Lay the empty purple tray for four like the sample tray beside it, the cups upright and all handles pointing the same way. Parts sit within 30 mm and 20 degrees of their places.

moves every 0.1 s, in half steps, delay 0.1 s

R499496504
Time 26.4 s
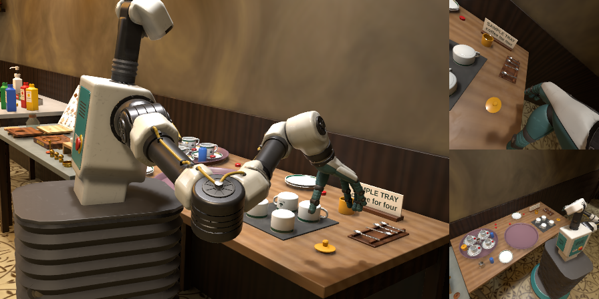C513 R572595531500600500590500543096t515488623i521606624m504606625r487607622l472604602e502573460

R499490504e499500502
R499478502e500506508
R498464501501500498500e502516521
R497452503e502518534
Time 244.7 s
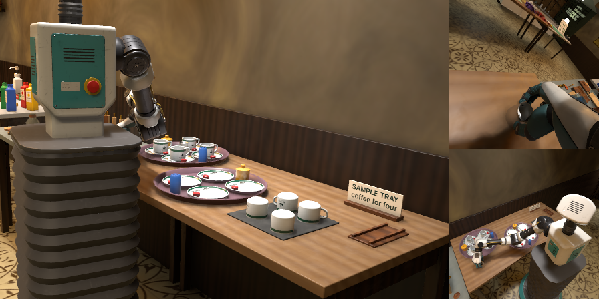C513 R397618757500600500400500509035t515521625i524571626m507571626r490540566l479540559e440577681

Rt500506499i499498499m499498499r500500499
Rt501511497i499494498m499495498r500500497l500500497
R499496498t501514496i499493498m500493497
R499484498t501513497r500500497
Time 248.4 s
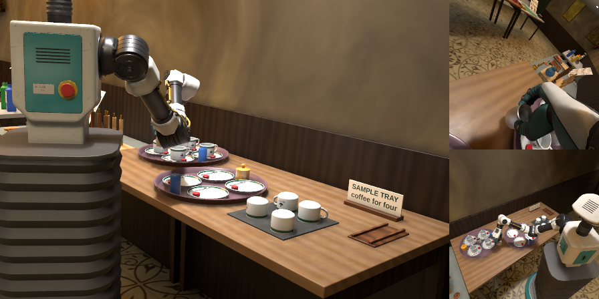C513 R446592723499600500412499547029t515523624i524567625m506569626r490543556l478542551e464575642

B494500483
B488500467
B482500452
B478501441
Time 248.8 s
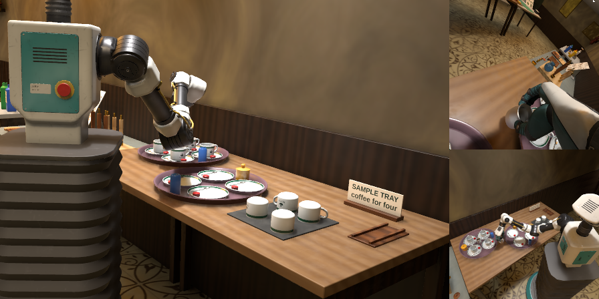C513 R454593718499600499414500552029t515523624i524567625m506569626r490543556l478542551e468575634

B475501434
B475501433
Rt501512498i499495499 B476501436
Rt500511498i499496499 B479501444
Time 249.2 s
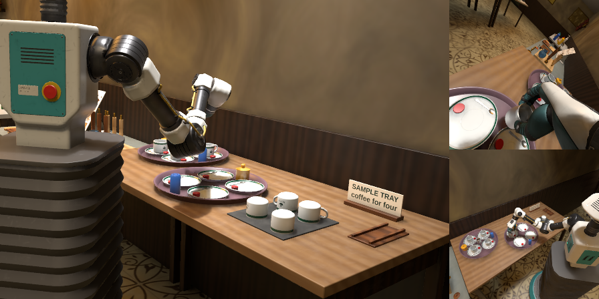C513 R480592691499600500426499567029t515523624i524567625m506569626r490543556l478542551e477575608

Rt500510498 B484501456
B489500470
B496500487
hold
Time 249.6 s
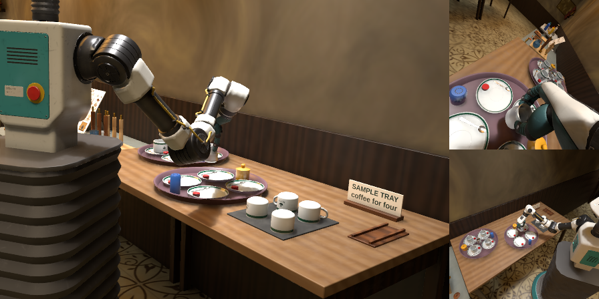C513 R495592670499600501436499577029t515523624i523567625m506569626r490543556l478542551e481575588

hold
hold
hold
hold
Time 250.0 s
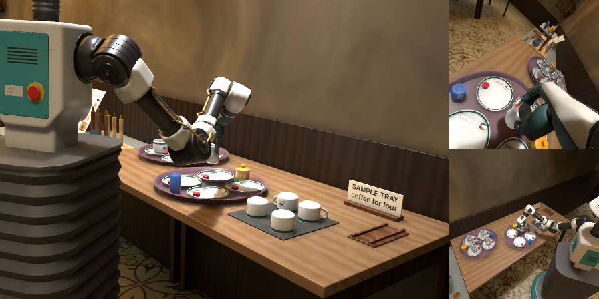C513 R496593671499600500436500577029t515523624i523567625m506569626r490543556l478542551e481575589

Rt500512498m500493497
Rt501514497i500495499m500492497
hold
hold
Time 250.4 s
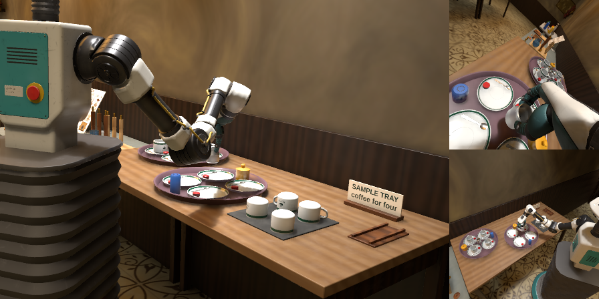C513 R496593671499600500436499577029t515524624i524567625m506569625r490543556l478542551e481575589

hold
R496530499
R496564499
R496576499
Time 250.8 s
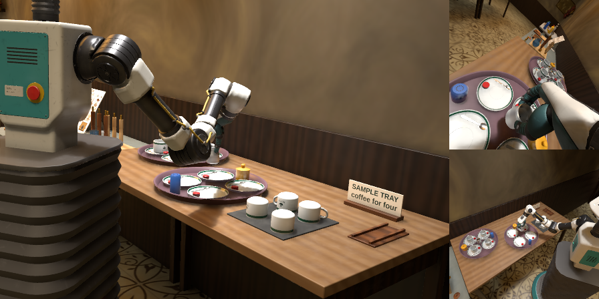C513 R496595671500600501436499577029t515524624i524567625m506569625r490543556l478542551e480575588

R498568499
R496560499t500512497
R496548499501500498500t500510498i499497499m500494498
R499532498
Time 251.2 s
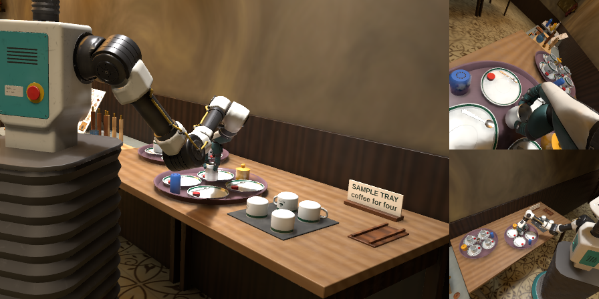C513 R495611671499600500436499577029t515524624i524566625m506569625r490543556l478542551e476579586

R499520498
R498508499
hold
Rt501513497i499496499m500493497
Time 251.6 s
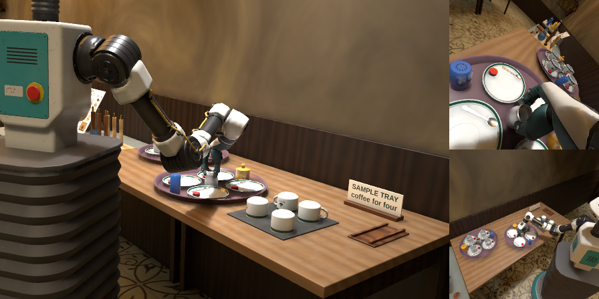C513 R496616671500600501436500577030t515523624i523566625m506569625r490543556l478542551e475580586

Rt501514497i499495499m500492497
Rt501511498i500496499m500494498
Rt500504500i500499500m500498500
Rt500499500i500501500m500501500
Rt500497500i500504500m500503500
Rt500495500i500505500m500505500
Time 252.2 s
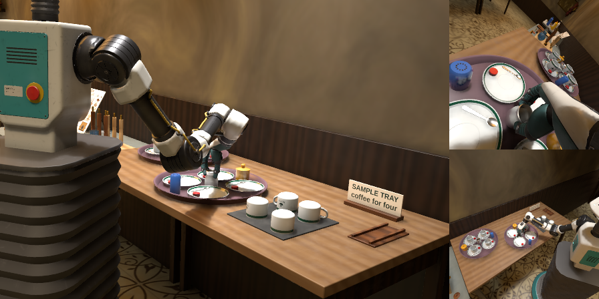C513 R496616671500600500436500577034t515521625i524568625m506570625r490543556l478542551e475580586

Rt500485499i500519500m500517500r500498504l500498504
Ri500516500m500515500r500499503l500499503
Rt500492500i500511500m500509500r500498507l501498506
Rr500499504l500500503
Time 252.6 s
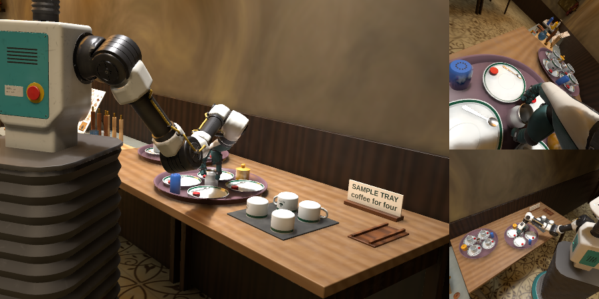C513 R496617671500600500436500577062t515508624i524584625m506585625r490542559l478541554e475580586

Rt500501500r500500504l500500503
R498492499t500501500r500500502l500500502
R498468499r500500502
R499442498500502500500t500494500i500505500m500506500r500500502
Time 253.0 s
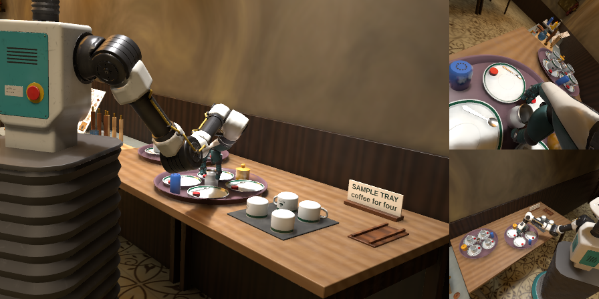C513 R495614671500600500436500577062t515508624i524586625m506585625r490541564l478540558e476580586

R501430496500506500500t500487500i500512500m500513500r500500502l501500501
R506432494499514502500r500499501
R516456490498524506500i500507500l500499501
R521482486498534508500
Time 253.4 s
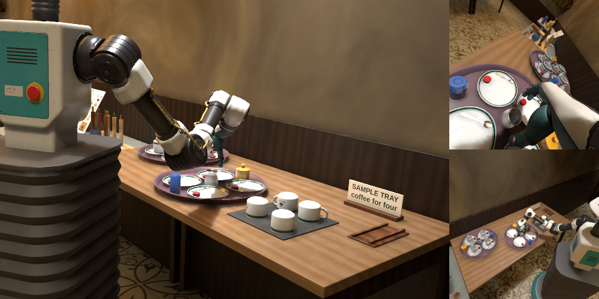C513 R497603670499600500442499582086t515496624i524597626m506597625r490540566l479540559e478578585

R526496485498538508500
R526496485498538506500
R524496484498540506500
R523498486498540506500l501500500
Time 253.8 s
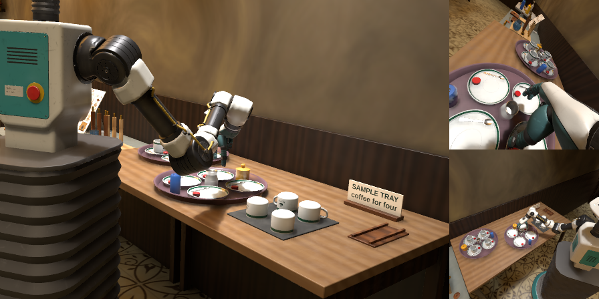C513 R502602667493600499467498594088t515495624i524598626m506598625r490540566l478539560e482579579

R523496486498538506500
R524496484498538506500
R524496484500538506500
R524496484500538506500
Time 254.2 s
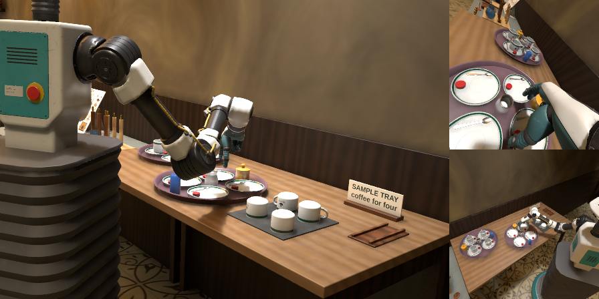C513 R508602664489599501495499600088t515495624i524598626m506598625r490540566l479539560e484580572

R526496485500540506500
R524496484500540506500
R524498484502538507500
R524498484502538507500
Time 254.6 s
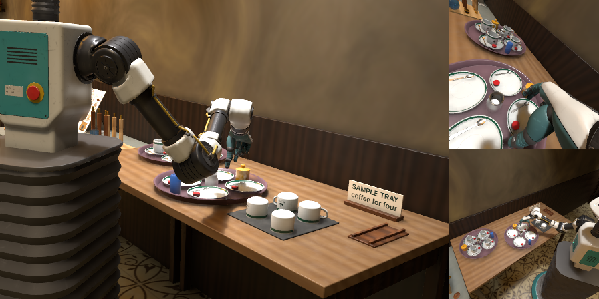C513 R513602661484599505524499597088t515495624i524598626m506598625r490540566l479539560e486580566

R524496484502538507500
R524496484503540505500
R524496484503540505500
R522496484505538506500
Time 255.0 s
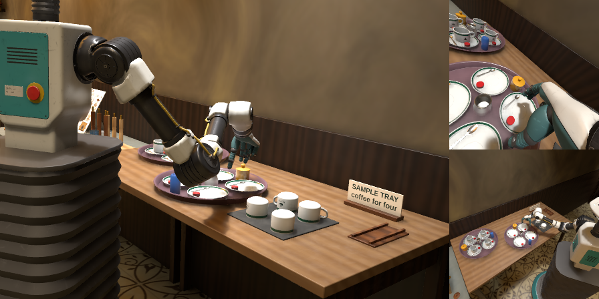C513 R519602659482598512551499586088t515495624i524598626m506598625r490540566l479539560e487580561

R522496484505538506500
R522498482505538506500
R524498484505538504500
R522496484505538504500
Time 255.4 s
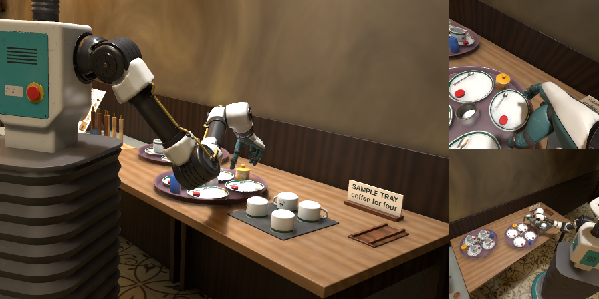C513 R524602655482596521573499569088t515495624i524598626m506598625r490540566l479539560e487581557

R522496484505540504500
R522496484505540504500
R521498486505540504500
R521498486506538502500
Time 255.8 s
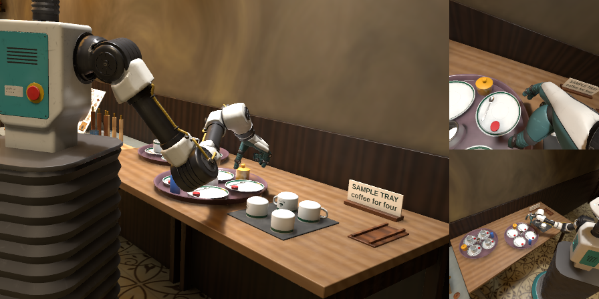C513 R530601652487595530591499542088t515495624i524598626m506598625r490540566l479539560e486582555

R522498484506538502500
R522498484506538502500
R522496484506540502500
R521496486506538500500
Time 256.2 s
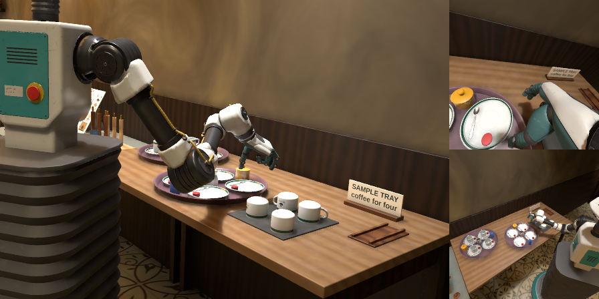C513 R535602649494593536598499518088t515495624i524598626m506598625r490540566l479539560e484583556

R519496487506538500500
R519498485506538500500
R521496486507540498500
R521496486507540498500
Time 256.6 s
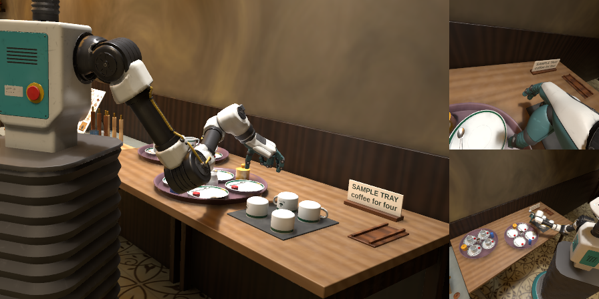C513 R540601646505591541599499490088t515495624i524598626m506598625r490540566l479539560e482584558

R521496487507538498500
R519498487507538498500
R519498485505538497500
R521496486506540495500
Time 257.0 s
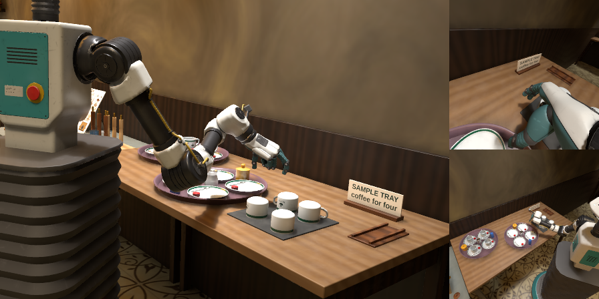C513 R545601644518589542592499462088t515495624i524598626m506598625r490540566l479539560e479585563

R521496487506540495500
R521496487507538496500
R519498487507538496500
R519498485506540495500
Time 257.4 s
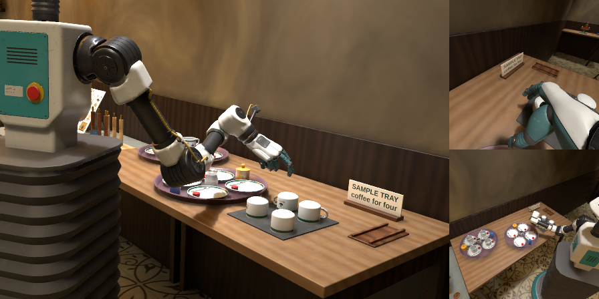C513 R551601641532586539578499437088t515495624i524598626m506598625r490540566l479539560e478585570

R521496487506540495500
R520496489505536497500
R511496493502522499500
hold
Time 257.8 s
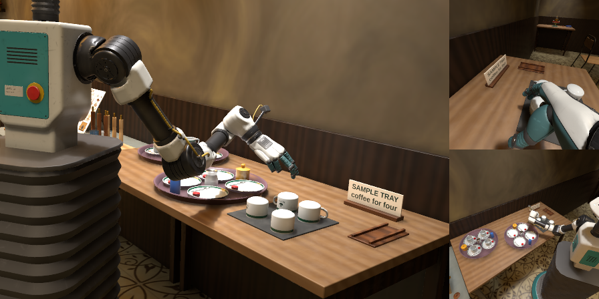C513 R556601638544584532559501419088t515495624i524598626m506598625r490540566l479539560e478582577

hold
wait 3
R501496498
hold
hold
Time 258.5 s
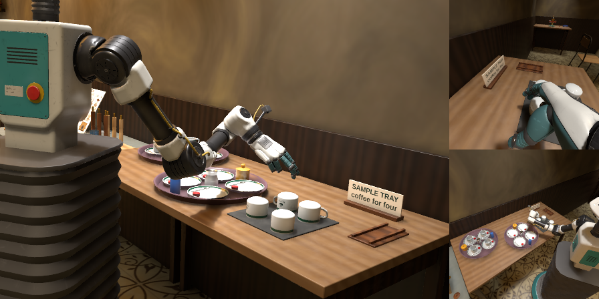C513 R556601638544584532558500418088t515495624i524598626m506598625r490540566l479539560e478582578

hold
B501502495
B505509482
B510517464
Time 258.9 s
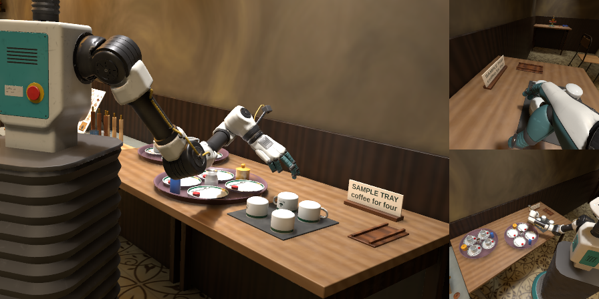C513 R556601637544584531557500418088t515495624i524598626m506598625r490540566l479539560e478582578

B514524449
B516528441
B516528442
B514524449
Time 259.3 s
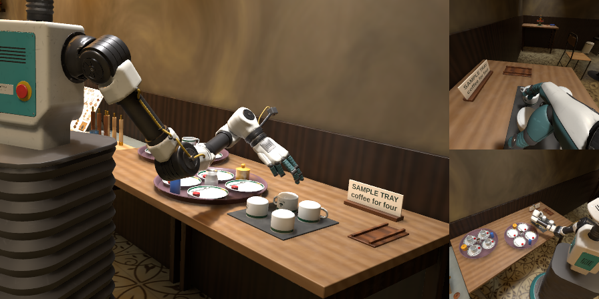C513 R558601622549584525545500411088t515495624i524598626m506598625r490540566l479539560e472582574

B510517462
B505508480
B502505489
B502510480
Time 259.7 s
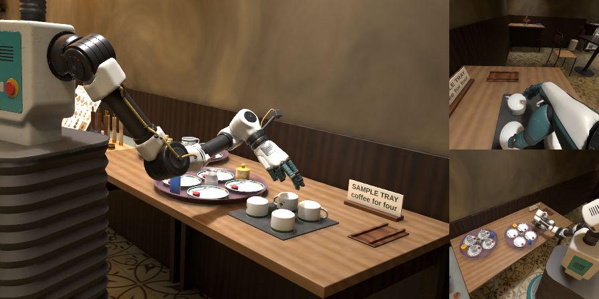C513 R558601609551584519535500406088t515495624i524598626m506598625r490540566l479539560e467582571

B504519462
B507527448
B509531441
B509531442
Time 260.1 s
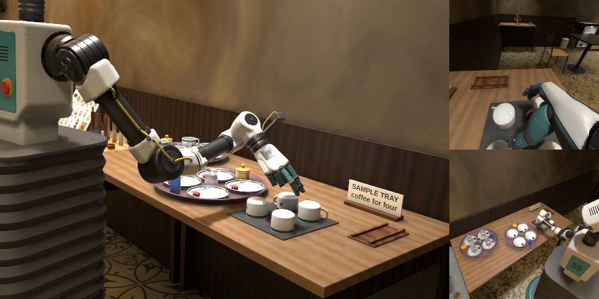C513 R555601594553584514524501403088t515495624i524598626m506598625r490540566l479539560e461582567

B507526450
B505517465
B502508483
hold
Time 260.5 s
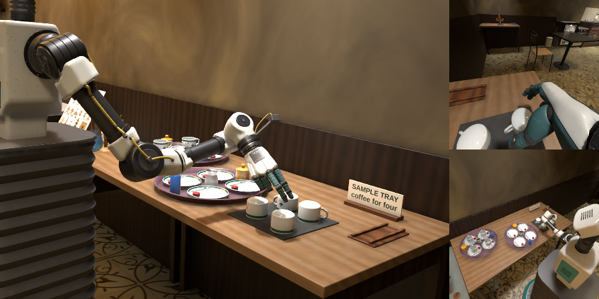C513 R548601578554584506510500400088t515495624i524598626m506598625r490540566l479539560e451582563

hold
hold
hold
hold
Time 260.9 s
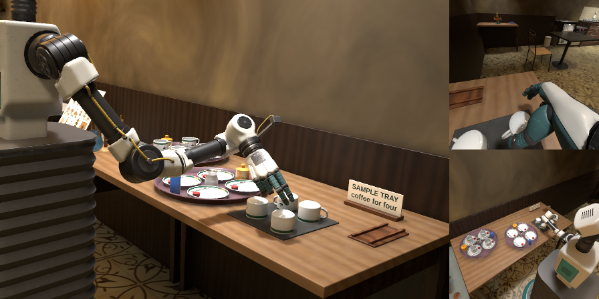C513 R548601576554584505509501400088t515495624i524598626m506598625r490540566l479539560e451582563

hold
hold
hold
hold
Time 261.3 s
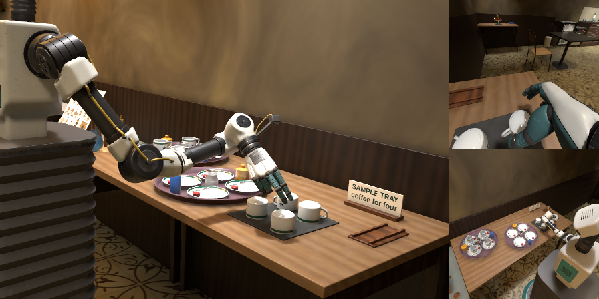C513 R548601576554584505509500400088t515495624i524598626m506598625r490540566l479539560e451582563

hold
R498532499500502500500
R500568500498504499500
R498576499498504499500
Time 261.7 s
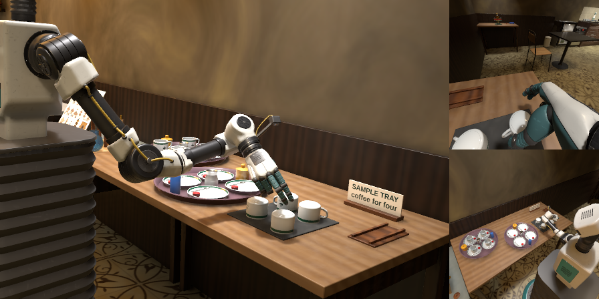C513 R548603576554584505509501400088t515495624i524598626m506598625r490540566l479539560e450582564

R498558499t500507500i500495500m500494500
R496540499t500513500i500489500m500488500
R496524499t500512500i500490500m500488500
R498508499t500512500i500490500m500488500
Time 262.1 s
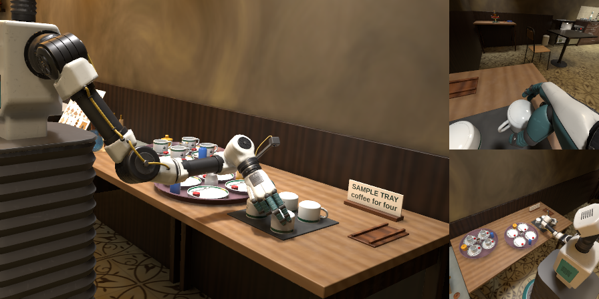C513 R548618576554584503507500400071t515504624i524590626m506590625r490540566l479539560e448584566

Rt500505500i500490500m500495500
R498496501t500504500i500496500m500501500
Ri500501500m500498500
Rt501512499i499498499m500494499r500500498l500501498
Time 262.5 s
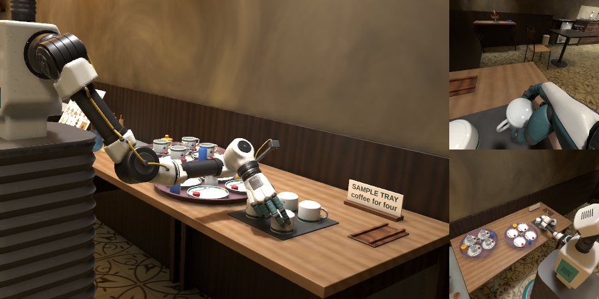C513 R548619576555584503507500400061t515509624i524584626m507585625r490540566l479539560e448584566

Rt501519498i499493499m500490498r500500497l500500497
R498494499499500502500t501521498i499491499m499489498r500500497l501500497
R500486500491492508500t501521497i499489499m499487498r500500497l501501497
R500478500483482516500r500500497l501501498
R501476502480476519500t501521497r500500497l500500498
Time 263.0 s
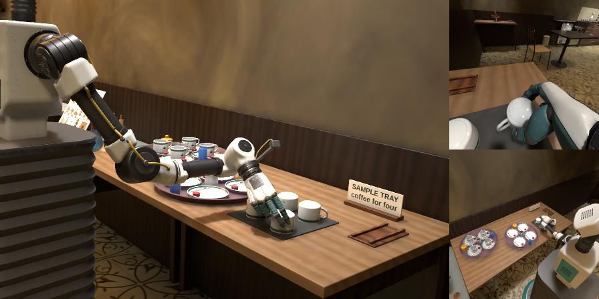C513 R548619576552585503509498400058t515511624i523584625m506584625r490540562l479539556e448583566

R501478502479476521500i500490500r500500497l500500498
R499482502479476521500
R499486502479476521500r500501497l500501498
R501488504480476519500
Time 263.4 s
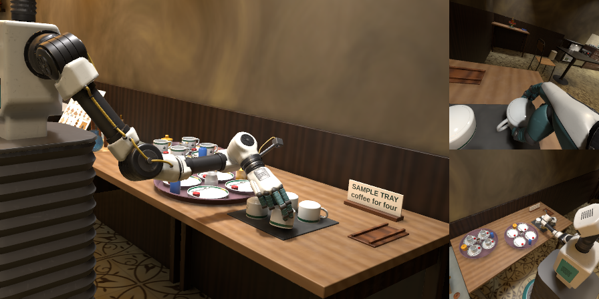C513 R548616576539592497527485405058t515511624i524583625m506584625r490540559l479540553e450582568

R501490504478476518500
R499492504478476518500r499501499l500501499
R499490504480476519500
R500490506480478519500
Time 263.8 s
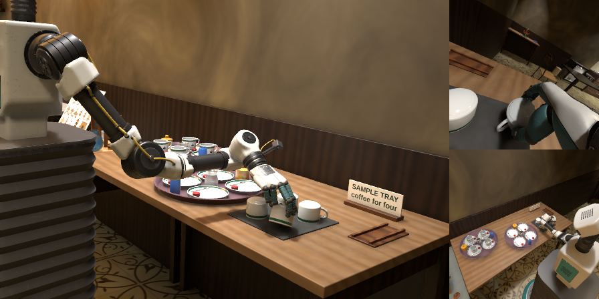C513 R549615577526596488546476415058t515511624i524583626m506584625r490541557l478541552e451581569

R500492506479478521500r500502499
R498494506479476521500
R499492504480476519500
R499494504480476519500
